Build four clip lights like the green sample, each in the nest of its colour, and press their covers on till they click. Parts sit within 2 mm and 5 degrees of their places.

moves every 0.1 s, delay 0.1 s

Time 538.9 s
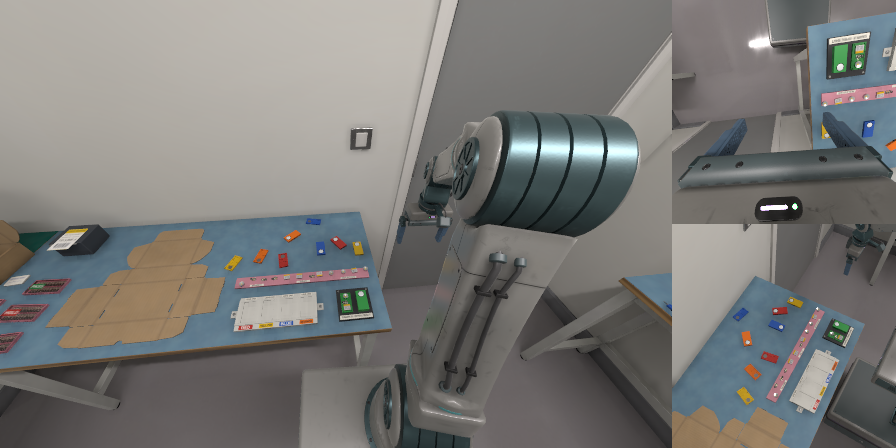C542 R568624365500600500400500496110e544523291

hold
B505500500
B516500500
B527500500
B528500500
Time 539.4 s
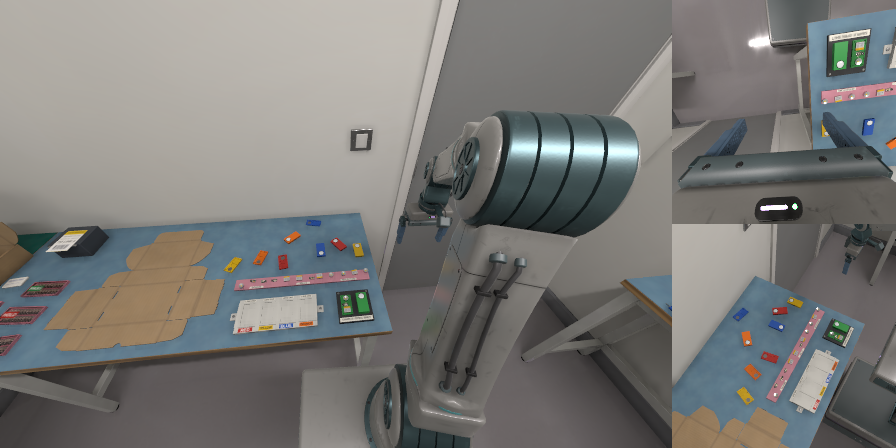C542 R568624365500600500400500496110e544523290

B517500500
hold
hold
hold
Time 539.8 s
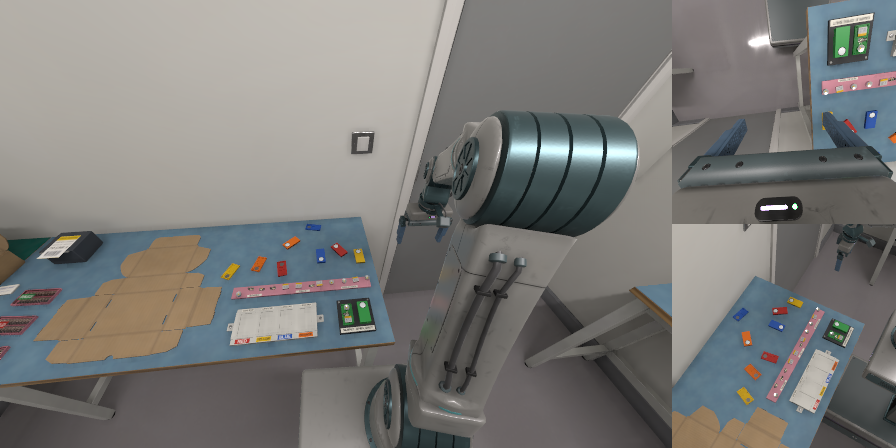C542 R568624365500600500400500496110e544523291

hold
hold
hold
R489504501
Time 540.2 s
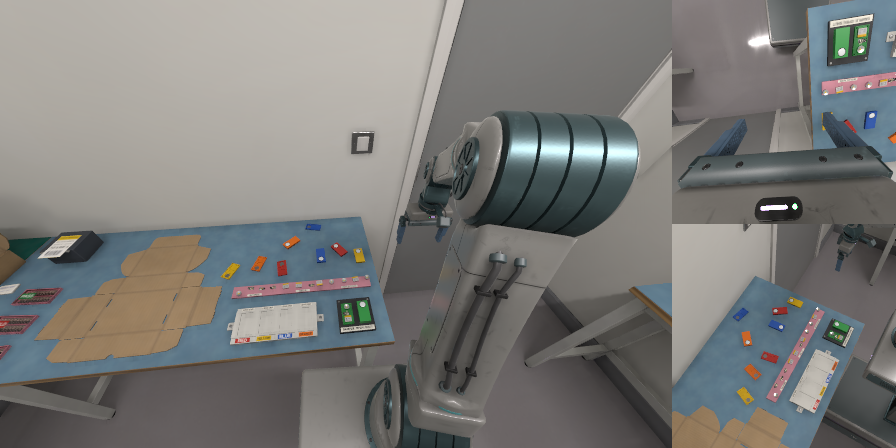C542 R568624365500600500400500496110e544523291

R477510503500499500460
R462516505500498500460
R452520507500497500460
R445523508500497500466
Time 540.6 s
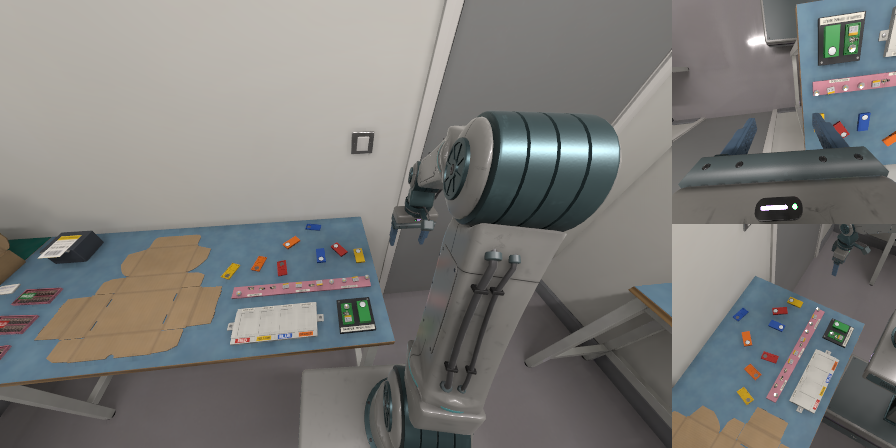C542 R557629366500600500400500494070e543523292

R442525508500497500500
R441525508
R440525508501497501500
R440524508501497501500
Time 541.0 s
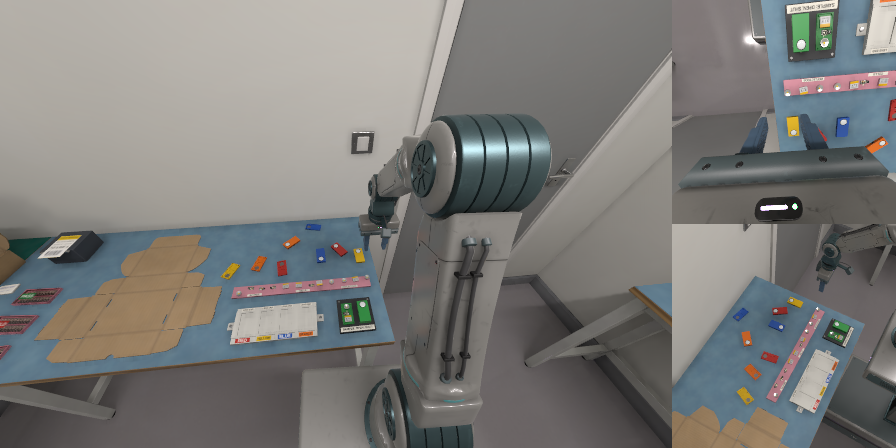C543 R533639370501600500400501491047e537526299

R441524507500497500500
R441525507500497500500
R441525508500497501500
R441525508500497501500
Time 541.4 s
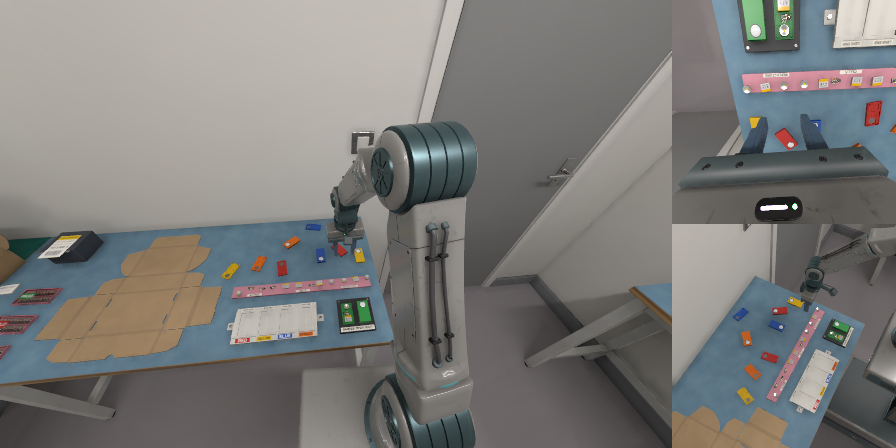C542 R506650374500600500401500486047e526532311

R441524508
R440525508500497500500
R441524508500497500500
R441525508501497500500
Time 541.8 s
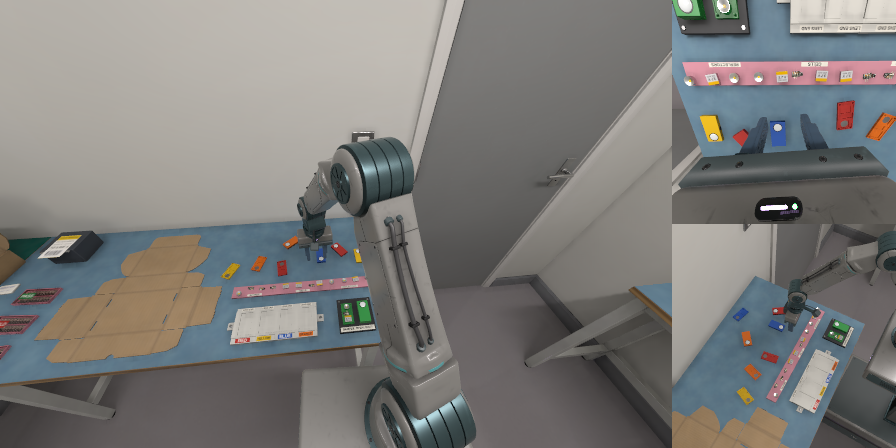C542 R485659377501600499402500482047e516539318

R442524508501497501500
R444523507500497501500
R450521507500498501500
R462516505
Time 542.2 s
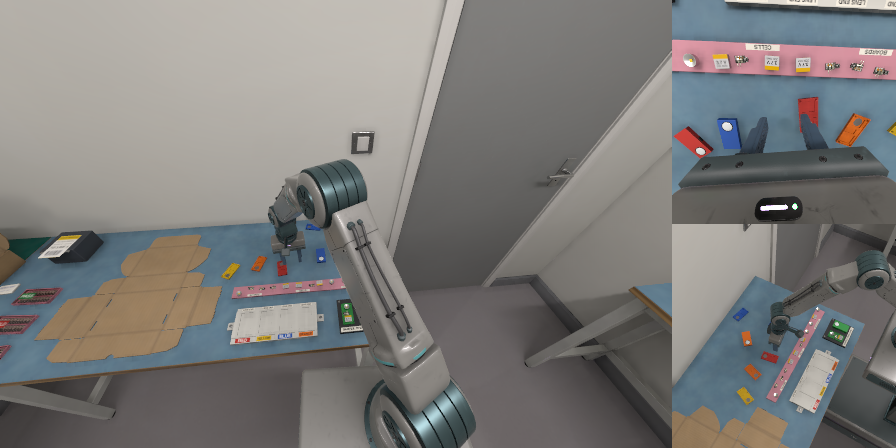C543 R461669380500600499402500478047e502551325

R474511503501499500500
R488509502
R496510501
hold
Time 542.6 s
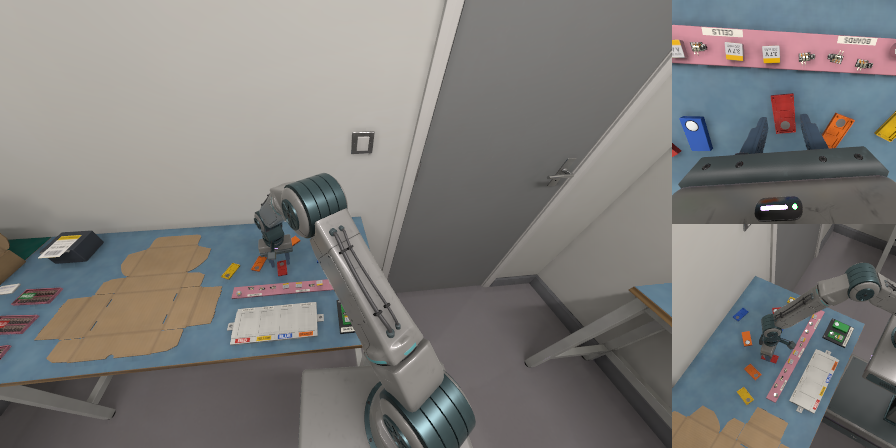C542 R452674382501600500403501477047e494559328

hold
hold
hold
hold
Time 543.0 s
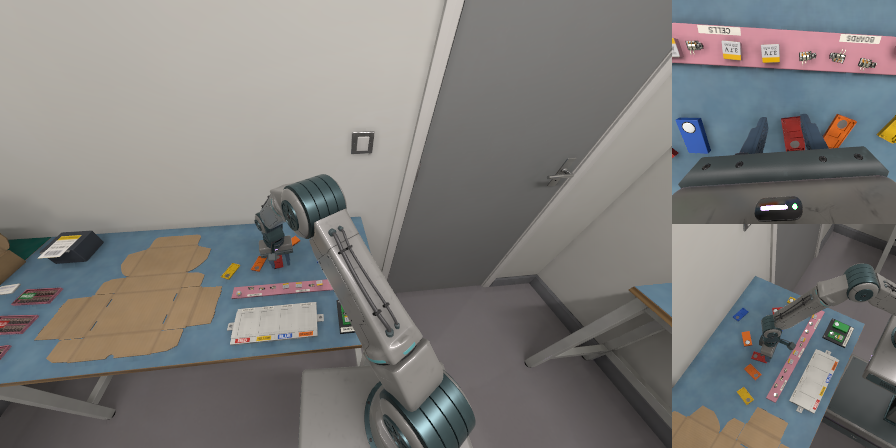C542 R452675382500600500403500477047e494560328

hold
R500497500
R499495502
R493494511500498500500
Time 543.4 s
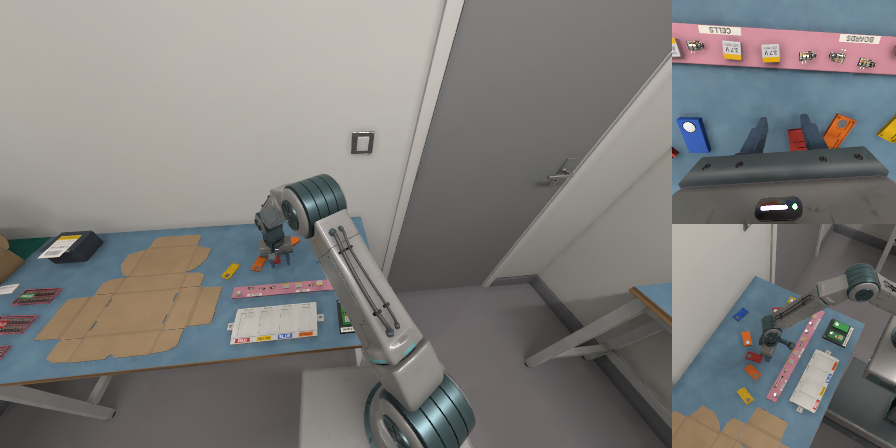C543 R452675382500600500403500477047e494560328

R488496519500497500500
R489503516
R495507507
R500506501
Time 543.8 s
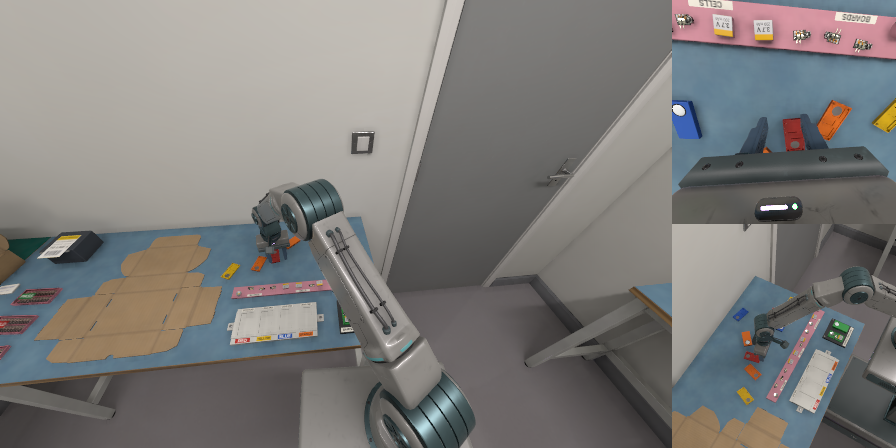C543 R448674387501600500403501475047e493564330

hold
hold
hold
R500496500
R499494500499498500535
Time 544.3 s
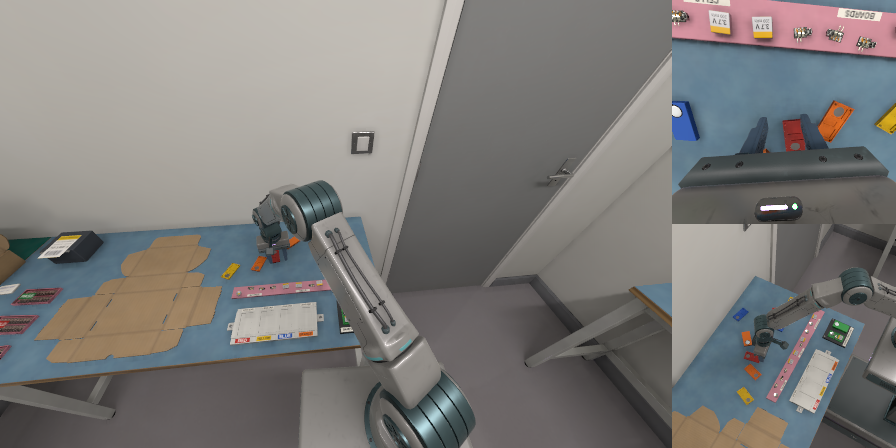C542 R448675388500600500403500475047e492565331

R498492502500491500500
R498494504500482500500
R496494507500470501500
R495496509500461500500
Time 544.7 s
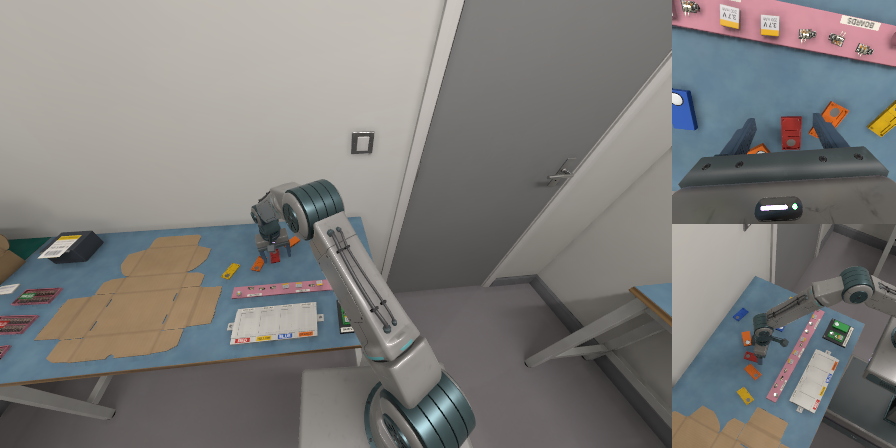C542 R448673388500600500407500463082e494565331

R494497510500455500500
R493498510500452500500
R493499511500451500500
R493500511501451500500
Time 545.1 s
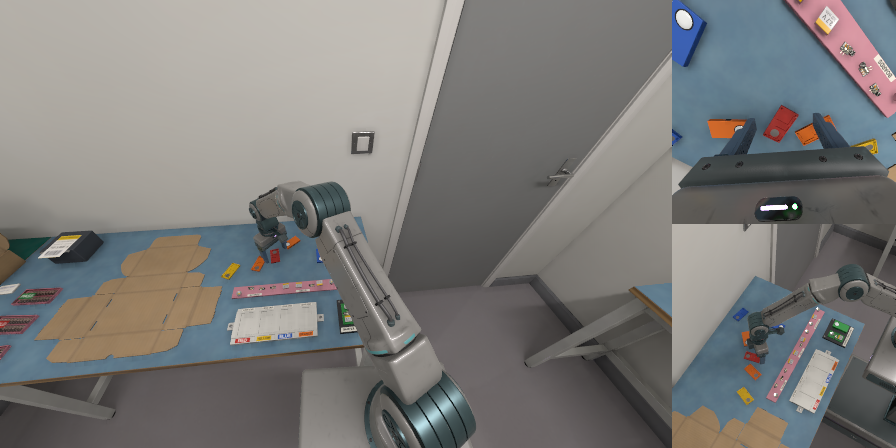C542 R445671392500600500445500417082e497568336

R494501510501454500500
R494501510500458501500
R496503507500468500500
R497505505500478500500
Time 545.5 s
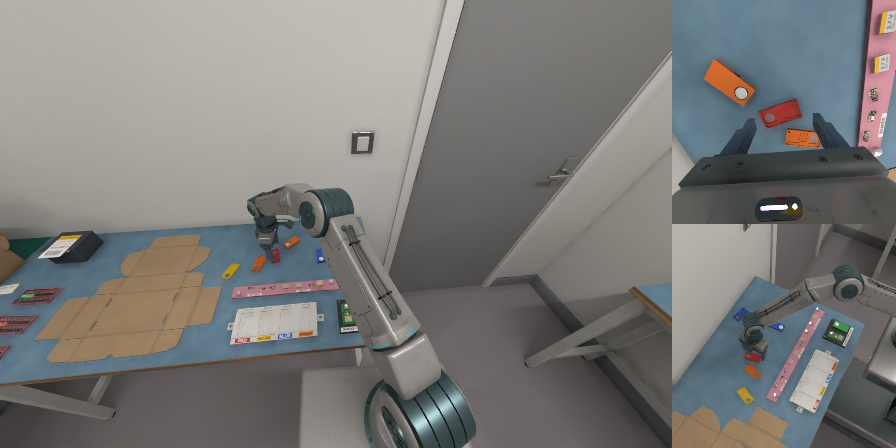C542 R443672397500600500507500400082e499574341

R498508502500489500500
R500509501
R500507500
hold
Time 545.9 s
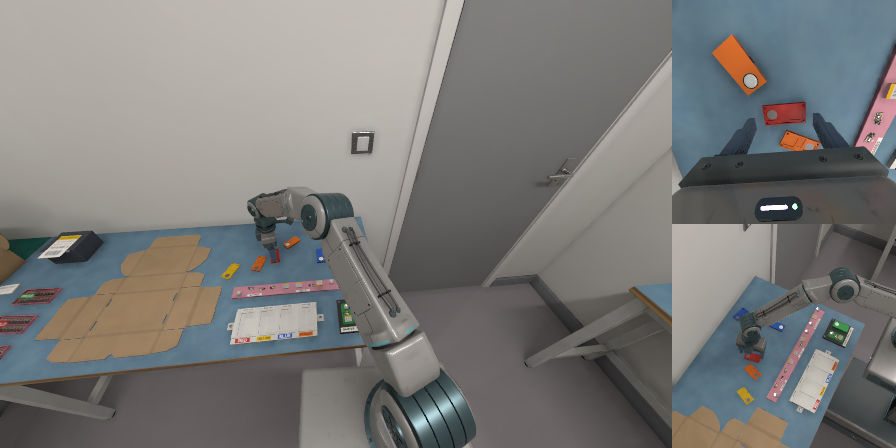C543 R442675398500600500527499404082e499578342

hold
hold
R500506499
R501513499
R501515499
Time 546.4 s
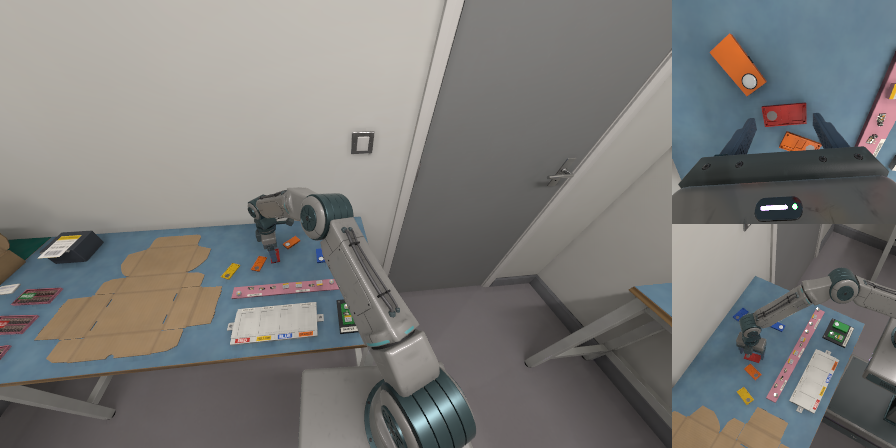C542 R442677398500600500527500404082e498580343

R500511500
hold
hold
hold
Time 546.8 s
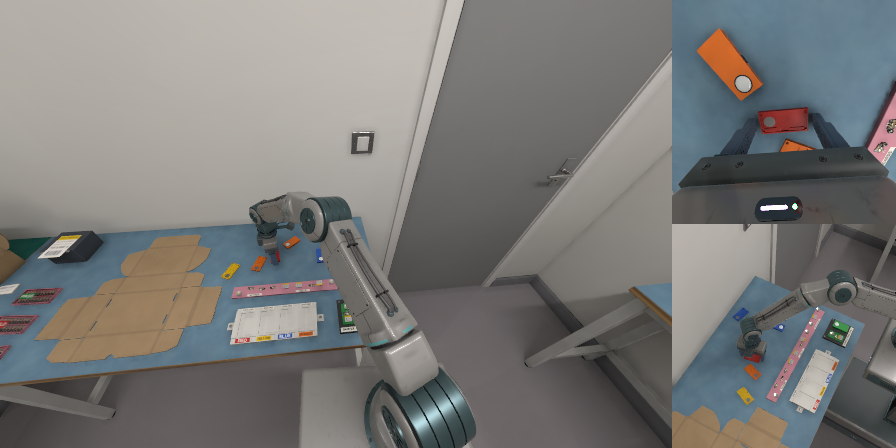C542 R442681397500600500527500404082e498581343

R501500500500500500485
hold
hold
hold
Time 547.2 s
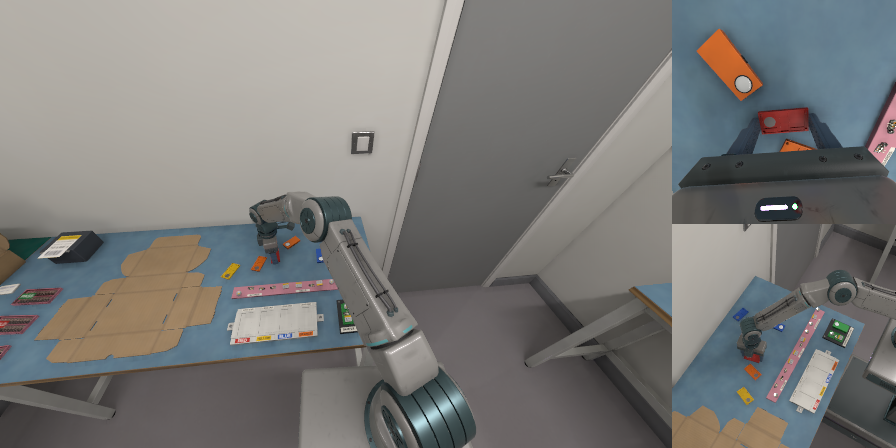C542 R442681397500600500527500404070e498581343

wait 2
R500493500
R500487498
R499482489501501500500
R497483476500502500500
R495485461500503500500
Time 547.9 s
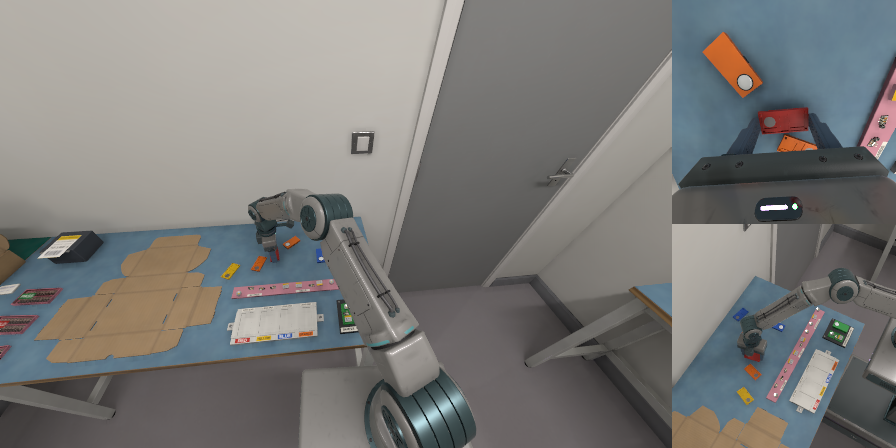C543 R442677396500600500526500403070e499577342

R493488449500503500500
R493490441500504500500
R492492438500505500500
R492494437499505500500
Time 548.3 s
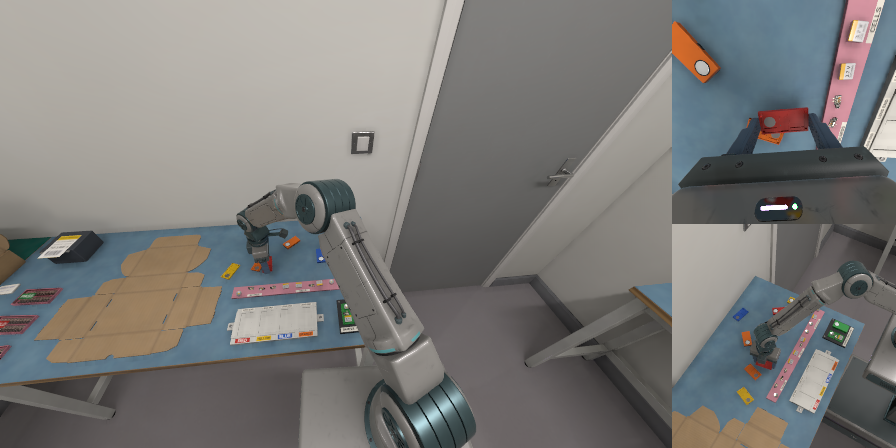C542 R439671377500600501522501402070e498563333

R492496437499504500500
R493498437499504500500
R493500438500504500500
R493501441500504500500
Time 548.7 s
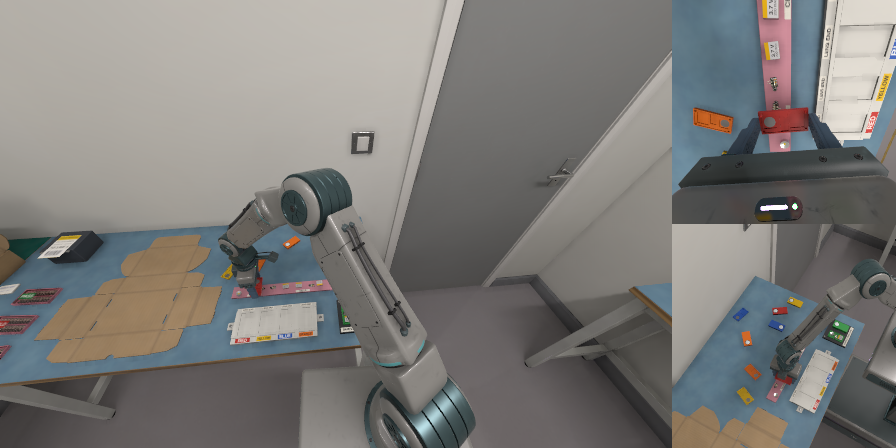C542 R435670351500600500515500401070e495552322

R493503446500504500500
R495506459499503499500
R497509472499502500500
R499511487
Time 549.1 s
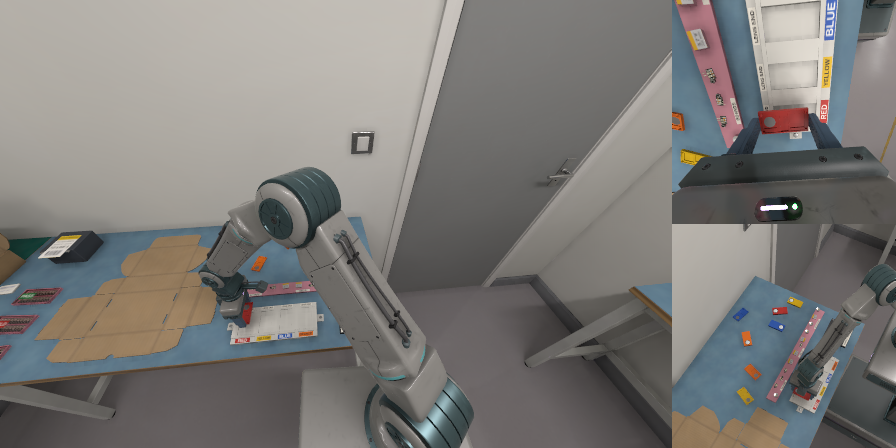C542 R432671330500600501510501400070e490547311

R500511495
R500507500
R500504501
hold
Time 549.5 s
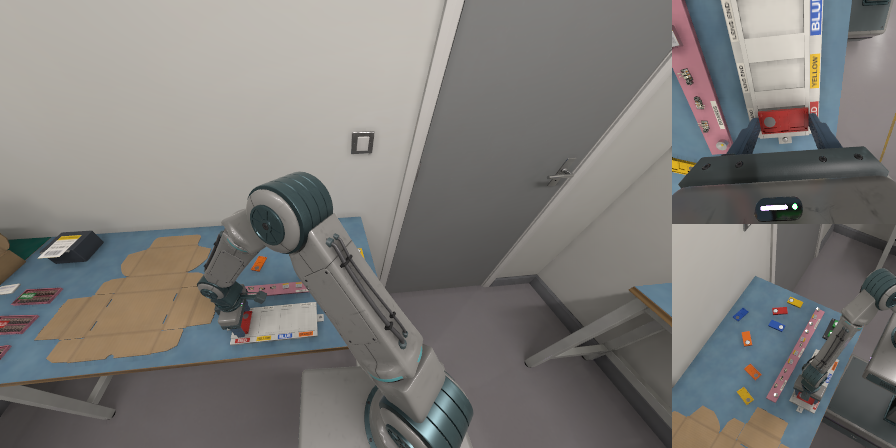C543 R432675326500600500509500400070e488549311

hold
hold
R499502501
R499505501
R499506501
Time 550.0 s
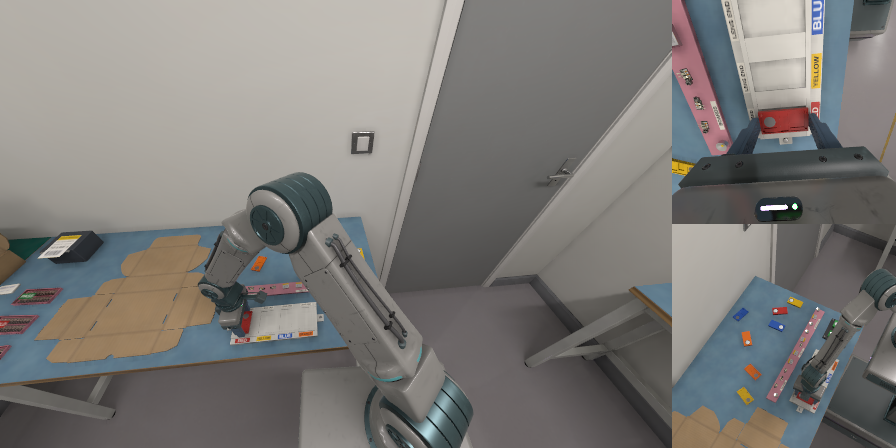C542 R432675327500600500509500400070e487549311

R500504500
R500503500
hold
R500501500
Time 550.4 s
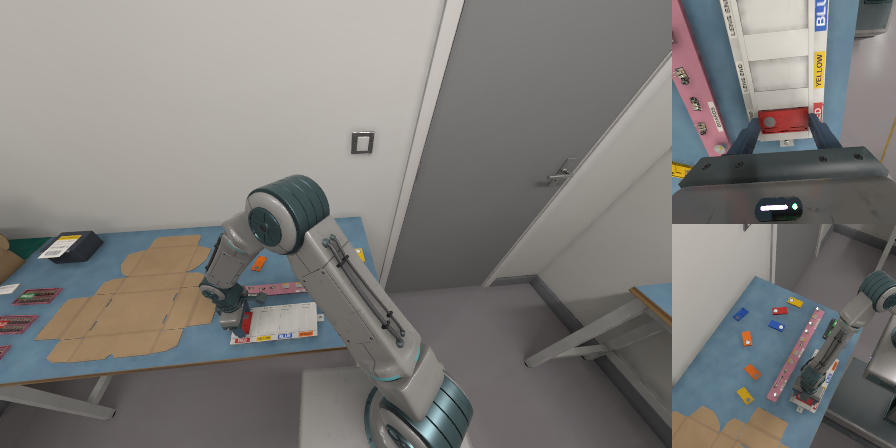C542 R432677327500600500509500400070e486551312

hold
hold
R501500500500500500512
hold
R500500500
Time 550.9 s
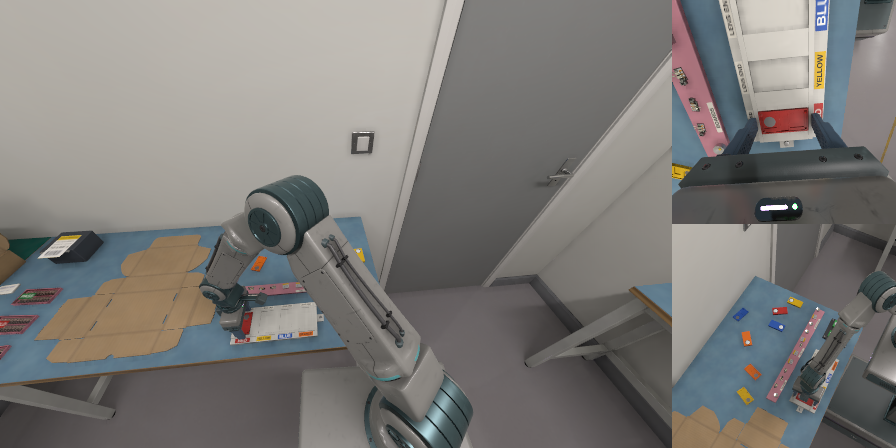C542 R432678327500600500509500400082e486551312

hold
hold
hold
R501493500
R500487501500499500500
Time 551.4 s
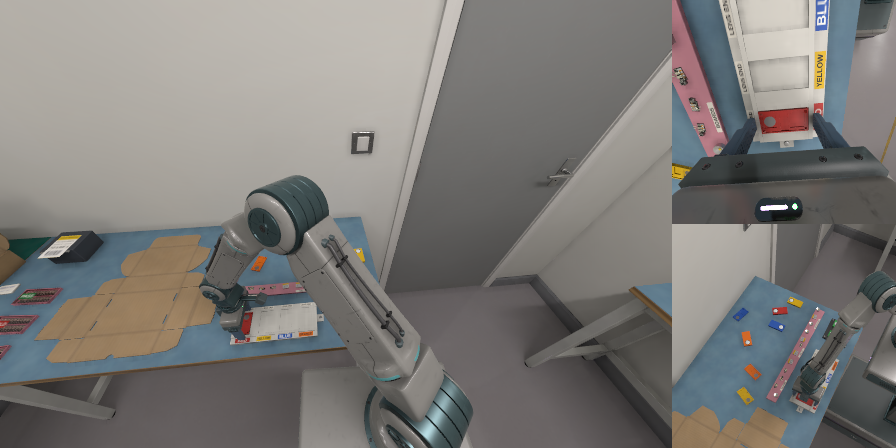C542 R432678327500600500509500400082e486550312

R495483510500494500500
R488484521500487500466
R480487535500478499500
R474491545500472500500
